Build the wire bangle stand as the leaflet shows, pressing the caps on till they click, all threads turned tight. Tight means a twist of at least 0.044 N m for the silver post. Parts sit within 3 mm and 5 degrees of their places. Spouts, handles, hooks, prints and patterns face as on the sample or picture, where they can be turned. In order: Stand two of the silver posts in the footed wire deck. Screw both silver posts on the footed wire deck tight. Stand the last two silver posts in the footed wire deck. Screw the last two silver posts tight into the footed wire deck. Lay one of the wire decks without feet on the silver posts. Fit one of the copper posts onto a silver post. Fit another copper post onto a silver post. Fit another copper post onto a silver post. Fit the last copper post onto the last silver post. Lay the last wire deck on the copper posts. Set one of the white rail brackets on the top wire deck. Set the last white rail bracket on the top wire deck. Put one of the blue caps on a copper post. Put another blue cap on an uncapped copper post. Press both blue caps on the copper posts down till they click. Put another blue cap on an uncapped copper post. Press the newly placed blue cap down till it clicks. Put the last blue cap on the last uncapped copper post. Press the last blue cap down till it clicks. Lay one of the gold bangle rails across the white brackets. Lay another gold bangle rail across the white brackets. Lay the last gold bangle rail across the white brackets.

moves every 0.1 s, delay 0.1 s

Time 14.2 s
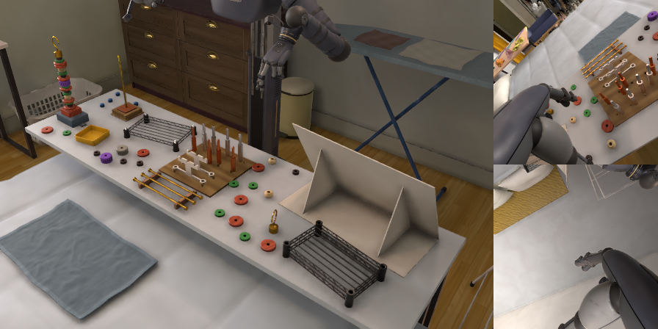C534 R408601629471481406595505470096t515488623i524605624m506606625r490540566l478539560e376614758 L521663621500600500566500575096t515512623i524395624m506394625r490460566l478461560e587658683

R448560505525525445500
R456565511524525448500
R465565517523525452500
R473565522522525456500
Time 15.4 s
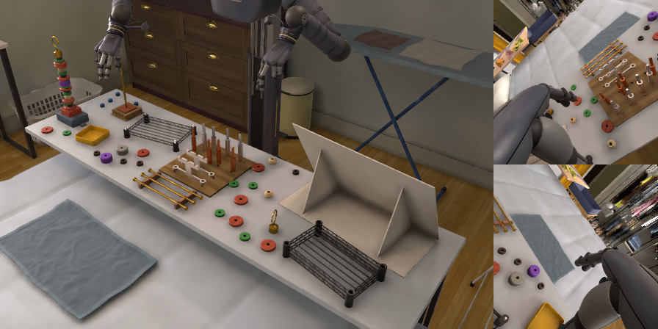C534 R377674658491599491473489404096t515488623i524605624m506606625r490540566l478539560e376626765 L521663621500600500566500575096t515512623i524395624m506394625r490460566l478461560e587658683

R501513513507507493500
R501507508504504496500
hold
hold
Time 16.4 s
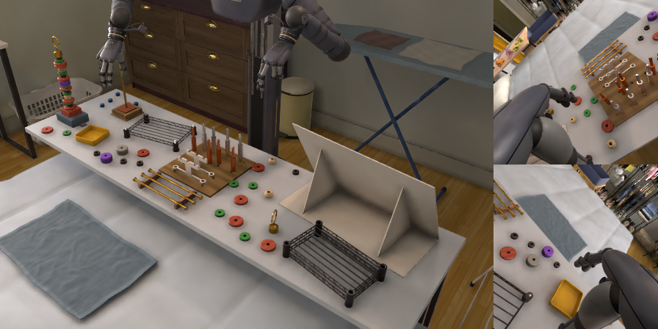C534 R379679663500600500464500407089t515494624i524596626m506600625r490540566l478539560e375627766 L521663621500600500566500575089t515506624i524404626m506400625r490460566l478461560e587658683

Rt500512500i500490500m500488500 Lt500488500i500510500m500512500
Rt500513500i500489500m500488500 Lt500487500i500511500m500512500
Rt500512500i500489500m500488500 Lt500488500i500511500m500512500
Rt500512500i500489500m500488500 Lt500488500i500511500m500512500
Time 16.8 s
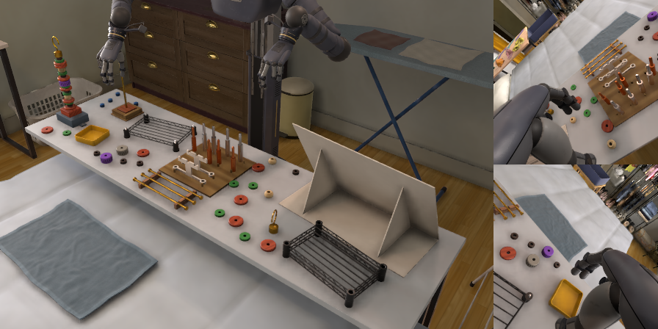C534 R379679663500600499464499407060t515509624i524582626m506585625r490540566l478539560e375626766 L521663621500600500566500575060t515491624i524418626m506415625r490460566l478461560e587658683

Rt500510500i500488500m500488500 Lt500490500i500512500m500512500
Rt500509500i500494500m500488500 Lt500491500i500506500m500511500
Rt500508500i500494500m500495500 Lt500492500i500506500m500505500
Rt500503500m500496500 Lt500497500m500504500
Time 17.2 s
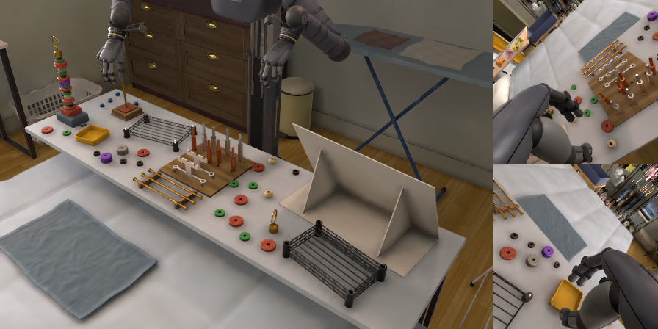C534 R379679663500600499464499407037t515520625i524571626m506572625r490540566l478539560e375626766 L521663621500600500566500575037t515480625i524429626m506428625r490460566l478461560e587658683

Rt500503500 Lt500497500
Rt500505499i500496499m500495499r500500499l501500499 Lt500495499i500504499m500505499l501500499
Rt500502500i500500499m500499500 Lt500498500i500500499m500501500l501500500
Ri500501500
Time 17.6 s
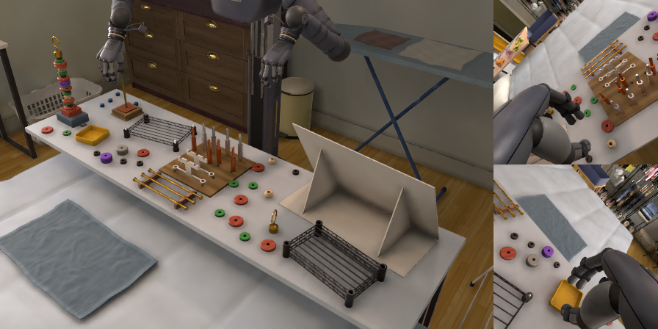C534 R379679663500600499464499407026t515526624i524567625m506567625r490540566l479539560e375626766 L521663621500600500566500575026t515474624i524433625m506433625r490460566l479461560e587658683

Li500498500
hold
hold
B501500503
B504500513
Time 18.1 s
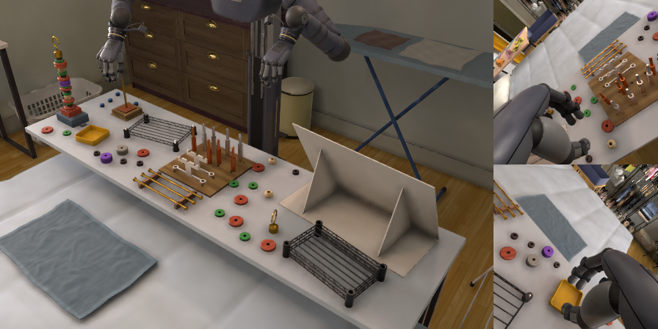C534 R379679663500600499464499407027t515526625i524569626m506568625r490540566l479539559e375627765 L521663621500600500566500575028t515475625i524431625m506432625r490460566l479461560e587658683

B509500529
R501501498501500500500 L501500499 B515501545
B519501558
B522501566
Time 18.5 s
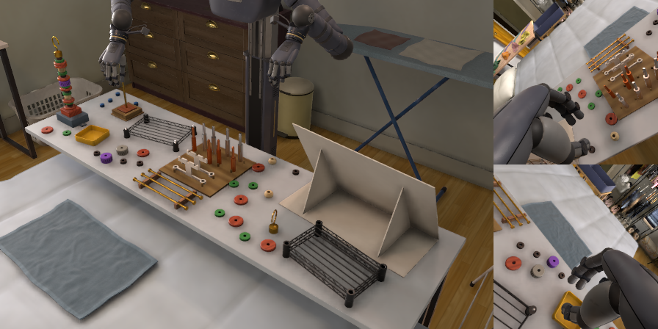C534 R385679651500600499471500404027t515526625i524569626m506568625r490540566l479539559e374627753 L530662621500600500560500580028t515475625i524431625m506432625r490460566l479461560e591658687

R501500498 L501501499 B523501569
R501499500 L501500501 B523501568
B521501563
B517501553
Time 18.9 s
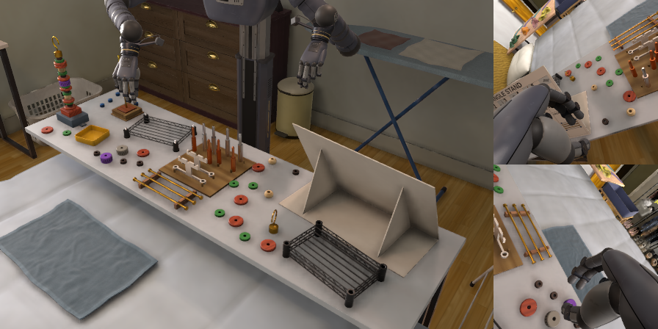C534 R408679618500600500493500400027t515526625i524569626m506568625r490540566l479539559e375626712 L556663621500600500541500591028t515475625i524431625m506432625r490460566l479461560e601658701

B512501539
R499499502 L499499501 B507500521
hold
R497499503 L497499501
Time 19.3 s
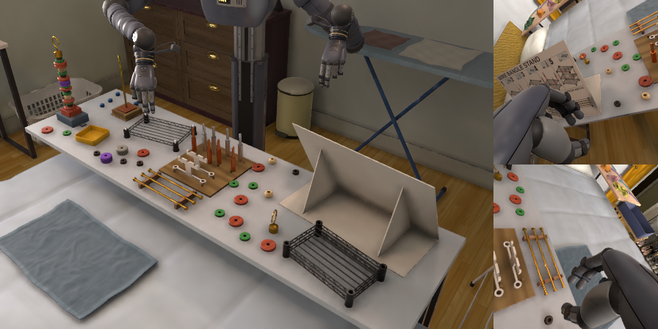C534 R421679606500600500503501400027t515526625i524569626m506568625r490540566l479539559e378626699 L568663623500600500532500595028t515475625i524431625m506432625r490460566l479461560e604658706

L498499501
hold
hold
hold
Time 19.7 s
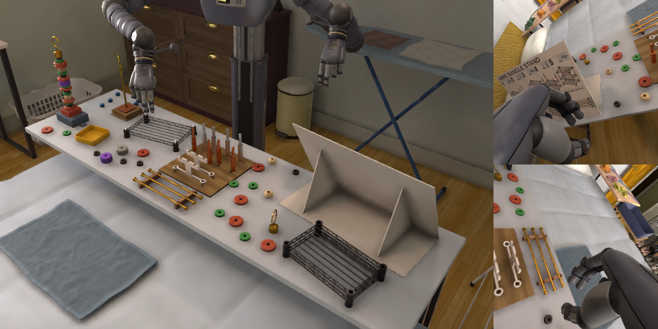C534 R420679607500600500503500400027t515526625i524569626m506568625r490540566l479539559e377626700 L567663623500600500532500595028t515475625i524431625m506432625r490460566l479461560e604658705

hold
hold
L495501500500501500500
L489503500500503500500
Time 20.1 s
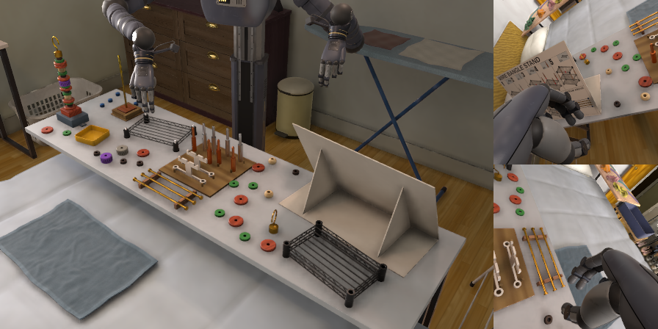C534 R420679607500600500503500400027t515526625i524569626m506568625r490540566l479539559e377626700 L567663623500600500532500595028t515475625i524431625m506432625r490460566l479461560e604658705

L480505499500506500500
L471506498500509500500
L460508498500512500500
L453510498500514500500
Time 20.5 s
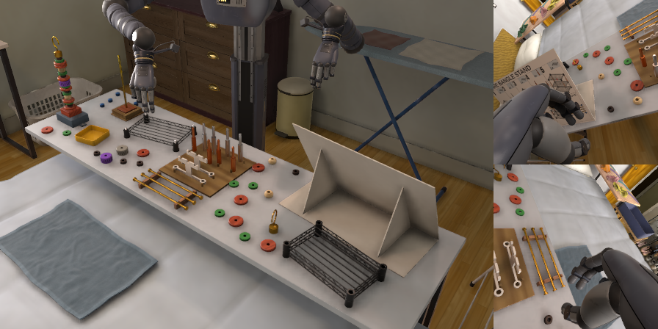C534 R420679606500600500503500400027t515526625i524569626m506568625r490540566l479539559e377626700 L557665622500600500541500591028t515475625i524431625m506432625r490460566l479461560e603658700

L450511498500515500500
L449512497499516501500e484506475
L448512498500516501500e479510475
L447512498500515501500e475511474
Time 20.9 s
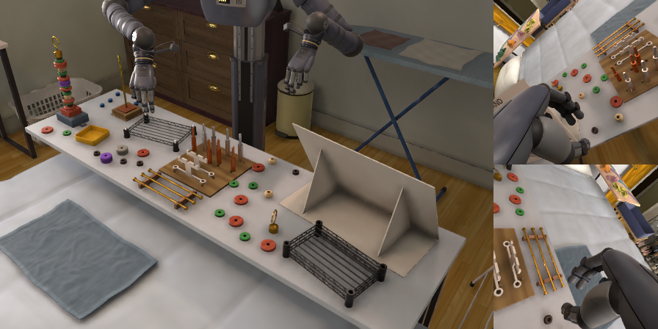C534 R420679606500600500503500400027t515526625i524569626m506568625r490540566l479539559e377626700 L536670621500600500561500579028t515475625i524431625m506432625r490460566l479461560e597660690

L448513497499515500500e473511475
L449514498500515501500e470512478
L450515498500515501500
L451517498500515501500
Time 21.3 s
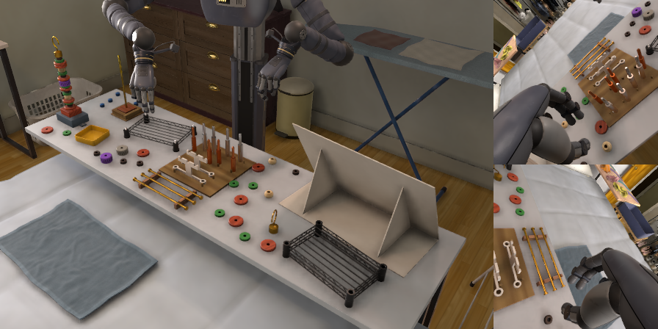C534 R420679606500600500503500400027t515526625i524569626m506568625r490540566l479539559e377626700 L516675620501600500575499566028t515475625i524431625m506432625r490460566l479461560e588663682

L452520498500515500500
L453523498499514500500
L457528498499513501500
L462532499500511501500
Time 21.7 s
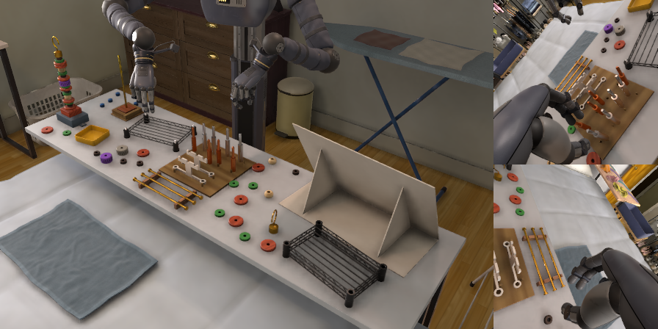C534 R420679606500600500503500400027t515526625i524569626m506568625r490540566l479539559e377626700 L493685619501600500589499546028t515475625i524431625m506432625r490460566l479461560e571668673

L474534499500508501500
L486533499499504500500
L496526500
L499516501500500501500
